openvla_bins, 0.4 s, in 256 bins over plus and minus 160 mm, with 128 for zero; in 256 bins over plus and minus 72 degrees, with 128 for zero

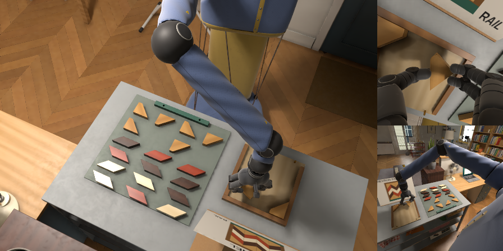R 234 247 1404, -2 48 88, -100 -4 0, 36, tips 0 -30 159, 15 29 160, -15 27 160. Camera 1411, 2 -48 -88

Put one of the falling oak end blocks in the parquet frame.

168 159 112 128 111 99 35 128 128 128 128 128 128 128 128 128
